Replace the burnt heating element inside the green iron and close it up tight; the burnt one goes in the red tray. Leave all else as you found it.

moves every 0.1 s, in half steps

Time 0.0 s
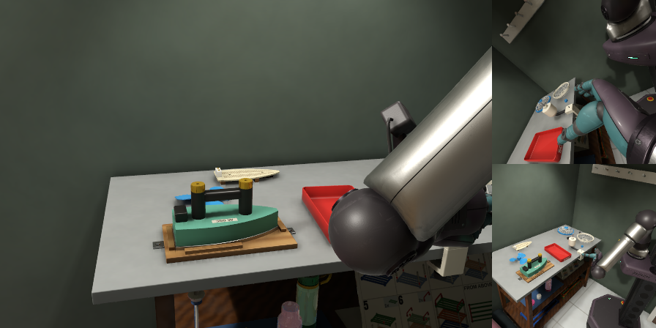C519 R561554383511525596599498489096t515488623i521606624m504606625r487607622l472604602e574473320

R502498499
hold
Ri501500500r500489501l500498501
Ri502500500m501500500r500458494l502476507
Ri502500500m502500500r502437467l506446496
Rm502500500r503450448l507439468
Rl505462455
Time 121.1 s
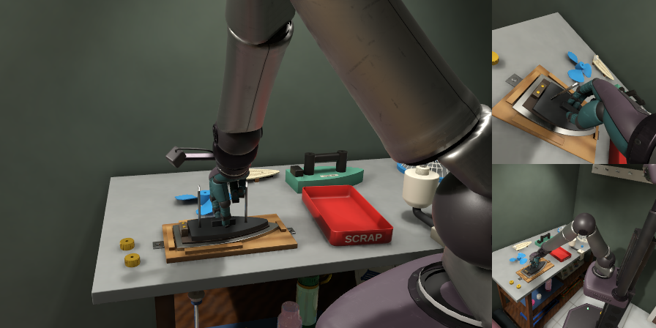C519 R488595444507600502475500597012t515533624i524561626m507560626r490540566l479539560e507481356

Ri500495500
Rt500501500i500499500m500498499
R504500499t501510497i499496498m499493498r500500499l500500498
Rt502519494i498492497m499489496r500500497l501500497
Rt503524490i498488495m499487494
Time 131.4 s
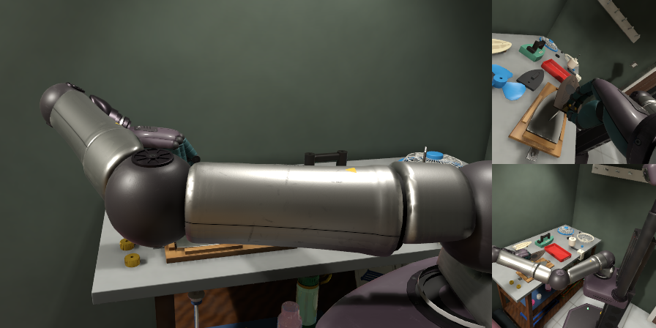C519 R469572438537592509590462522009t515535624i524559625m506560625r490542556l478542551e476545353

hold
hold
hold
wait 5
R511488501498494501500
R521480502497484503500
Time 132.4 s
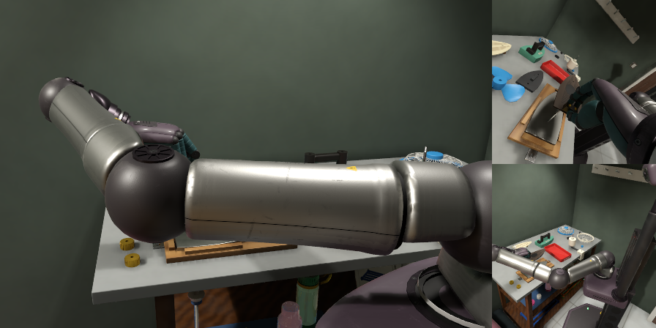C519 R469570439537592509590461523009t515535624i524559625m506560625r490543556l478542551e476544353

R543480503495470506500
R563486506492460509500
R578492507492452509500
R585496509494450508500e516480403
R587498511495448506500e520480408
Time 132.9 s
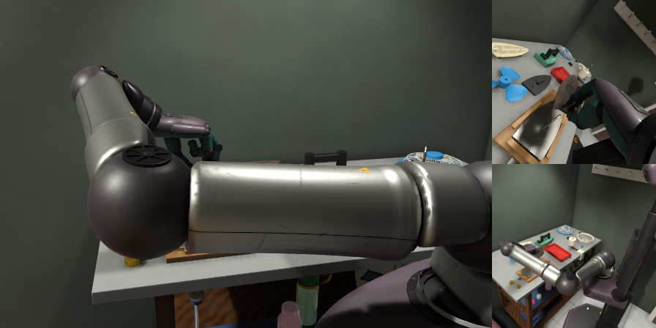C519 R480568440529595513582468547009t515535624i524559625m506560625r490543556l478542551e477540337

R589498510497450505500e522474418
R589498510498450507500e525466425
R588498508500452506500e527456437
R586498509502454506500
R586498509504456505500
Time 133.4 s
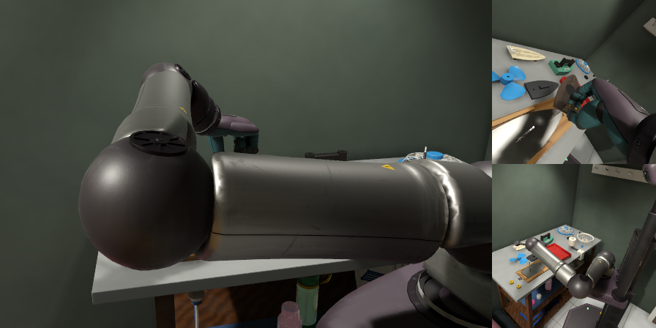C519 R496568443519596520562473573009t515535624i524559625m506560625r490543556l478542551e482532322

R587498511506458505500
R587498511508460504500
R587498511508462504500
R586498509509462503500
R586498509509464503500
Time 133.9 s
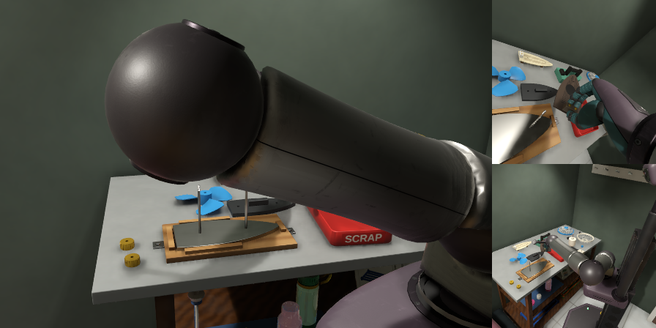C519 R513568445509596527540472587009t515535624i524559625m506560625r490543556l478542551e491511319

R588498508509466503500
R587500511509470503500
R587500511511472503500
R587500511511472501500
R585498509508474500500
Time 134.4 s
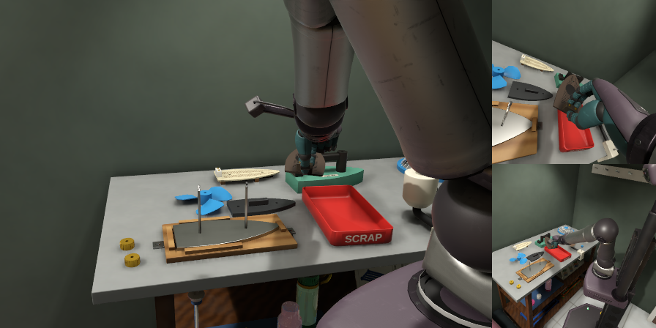C519 R530568447500594534521467592009t515535624i524559625m506560625r490543556l478542551e517476334

R583498510506474500500
R581498510506476498500
R579502511504480499500
R575502512503482497500
R566508511501486497500
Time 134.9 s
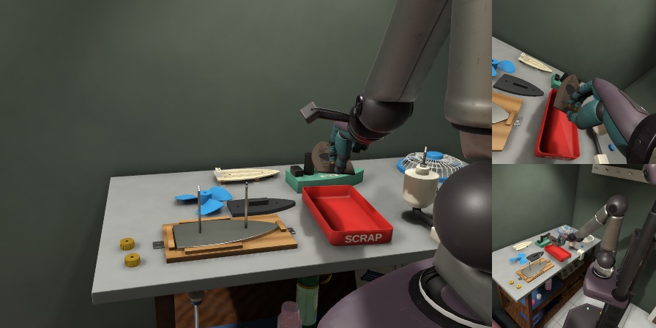C519 R545568449496593536506464593009t515535624i524559625m506560625r490543556l478542551e551462350

R555514510499488496500e504500534
R546524507499490496500e464506540
R540538506496490495500e439514559
R533554504494490495500e423524583
R524568503492488494500e415534602
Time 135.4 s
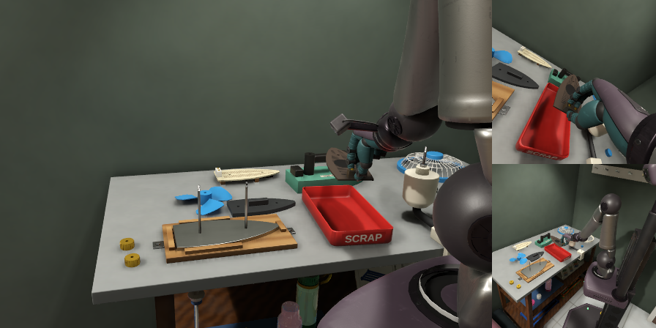C519 R556573452496593535496465593009t515535624i524559625m506560625r490543556l478542551e546463360

R515578500492490494500
R508576498492492496500
R504566499495494497500
R502546499
hold
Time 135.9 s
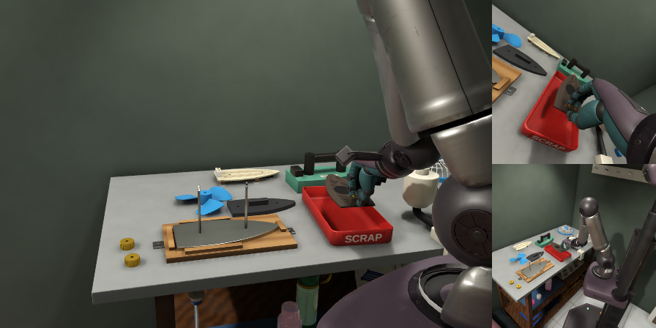C519 R557588452497595531490469595009t515535624i524559625m506560625r490543556l478542551e532472380

hold
hold
R501500497
hold
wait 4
R502510499497498499500
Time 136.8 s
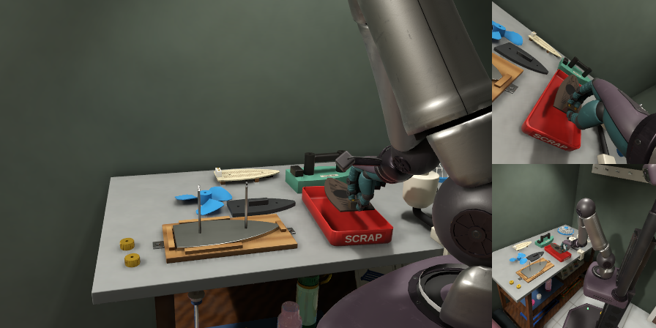C519 R557589452497595531490469595009t515535624i524559625m506560625r490543556l478542551e531473381

R500524500
R499542503
R500554500499500498500
R502552499
R501544497
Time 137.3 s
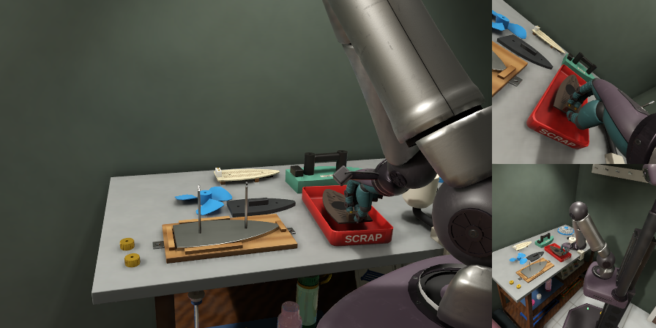C519 R557597452498596529489471595009t515535624i524559625m506560625r490543556l478542551e525480390

R502532499e476540537
R502522499t501513496i498493498m500495498e481530525
R502514499t500504498i499498499m500498499
Rt500499500i500501500m500501500
Rt500497500i501503500m500503500
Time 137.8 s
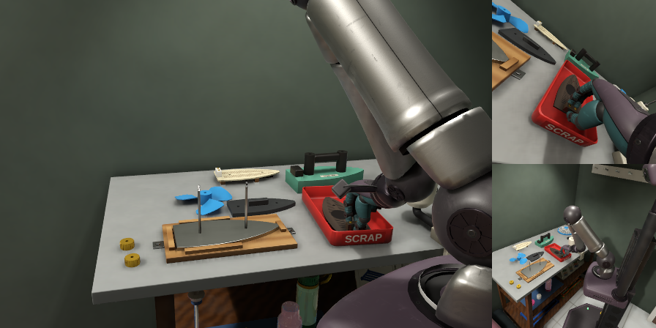C519 R557602452498596529489471595011t515534624i524560625m506560625r490543556l478542551e521486396

Rt500497500i501504500m500504500
Ri500503500
Ri500503500m500501500r500500501
hold
hold
R502484499t501498500
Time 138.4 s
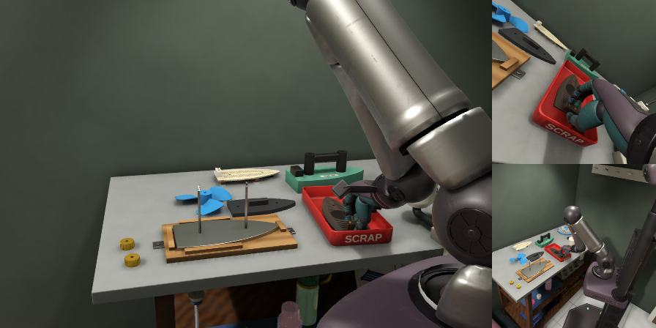C519 R557602452498596529489471595017t515532623i524565625m506564625r490542557l478542551e521486396

R502466499t501492501i500505500m500506500r500499501l500499501
R500436500506498500500t500480501i500517500m500518501r500498503l500498504
R498410501511498501500t500470501i500528500m500529501r500497504l500499503
R490390509517498501500t500470500i499528500m500529500r500499506l501498503
R480380523520498502500i499519499m500519499l501499504e566424375
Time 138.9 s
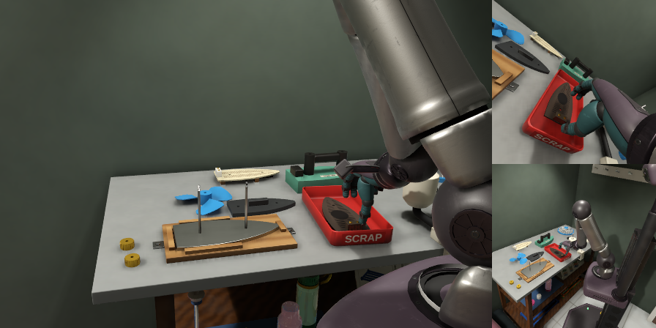C519 R557589453498594534488466593074t515502625i524592626m506592626r490540561l478540555e529475382

R462388545520496502500r500501503e551446396
R447402567520496502500i500503500r500500502l500501503
R433430586518496505500r500500502l500500502
R424454599516496505500
R418476607510496505500
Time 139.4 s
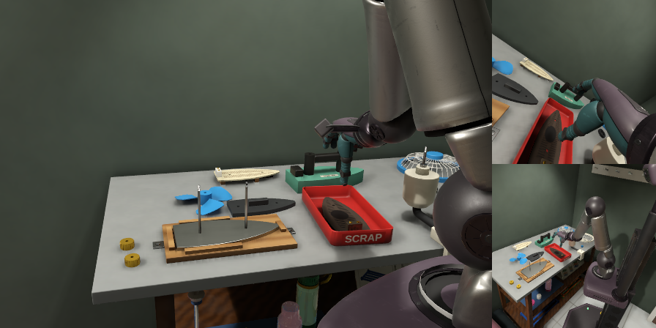C519 R546571467495589546486454588092t515493624i524601625m506600625r490540566l479539560e533469370

R416488612503496503500
R414496613497496503500e452540553
R416498612494496502500
R414498613492496502500
R416498612492496502500
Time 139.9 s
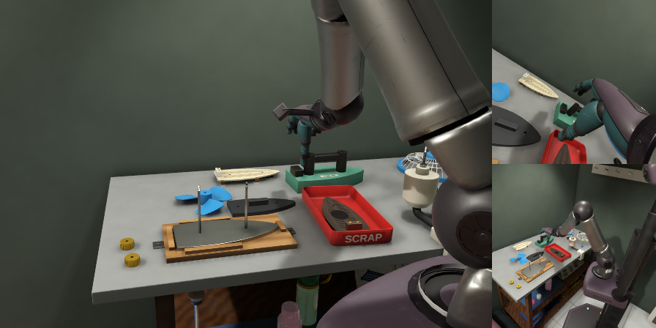C519 R528569490492589544485455588092t515493624i524601626m506600625r490540566l479539560e524476380

R416498612492496500500
R416498612492496500500
R416498614492496500500
R417500612489496499500
R428504600487496498500
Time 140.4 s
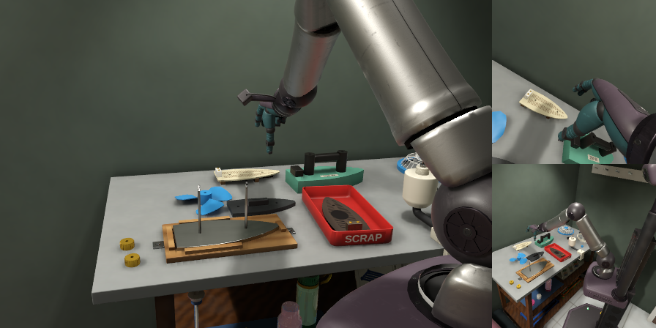C519 R510570513491592538482461590092t515493624i524601626m506600625r490540566l479539560e528483397

R439506588484498497500
R450508576482498497500
R456528568475498495500
R462556560470496492500
R474582544466496492500
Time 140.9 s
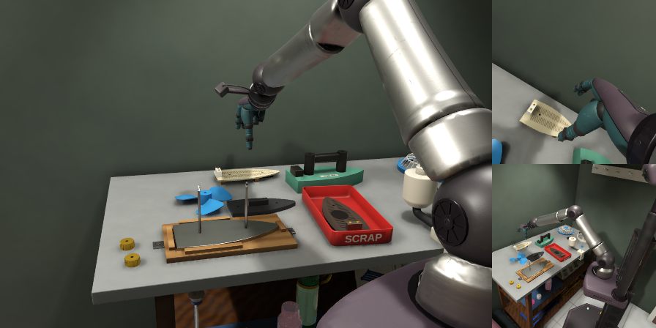C519 R498575528494597523479476595092t515493624i524601626m506600625r490540566l479539560e546496418

R486592528464496492500
R495580512469496493500
R499562504473498494500
R500538500482498495500
hold
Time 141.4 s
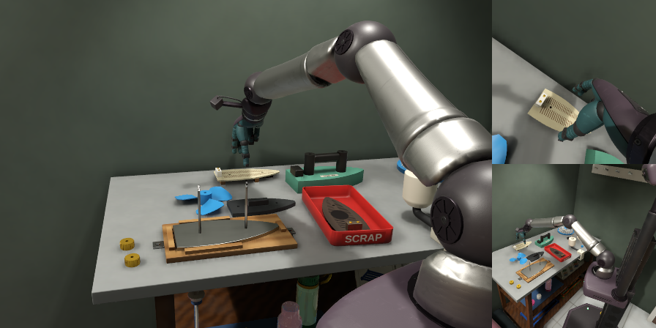C519 R497591531499600502476498597092t515493624i524601626m506600625r490540566l479539560e547514430

hold
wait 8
R499498498
hold
hold
R502512499
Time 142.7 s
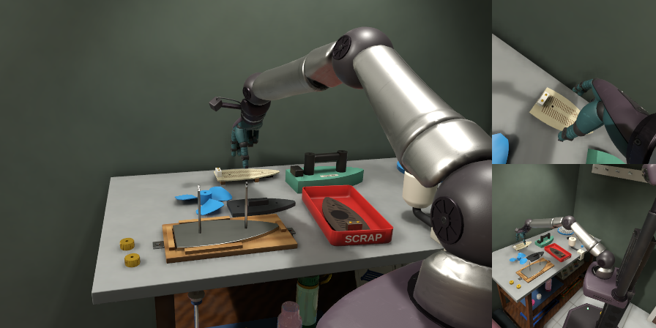C519 R496592531500600500476500597092t515493624i524601626m506600625r490540566l479539560e547515430

R502528499500502500500
R502546499
R502554499
R501548497
R499538498t500505500i500495500m500494500
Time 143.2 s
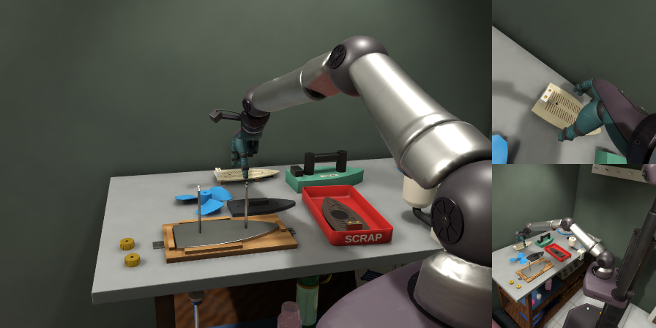C519 R496600532500600500477500597092t515493624i524601626m506600625r490540566l479539560e546519431

R501520497
Rt500505500i500496500m500495500
Rt500504500i500496500m500495500
Rt500505500i500496500m500495500
Ri500496500m500495500
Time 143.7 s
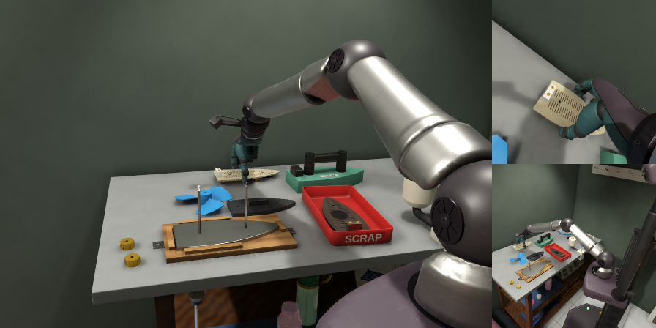C519 R496603532500600500477500597078t515500624i524593626m506592625r490540566l479539560e545521432

Ri500499500m500498500
Rt500512501i500496501m500495500r500500498l500501498
Rt500521501i499492501m500492500r500500497l501500497
Rt500522500i499491500m500490499r500500497l501501497
Ri499490500m500489499r500500497l501501497
R502490499m500488499r500500497
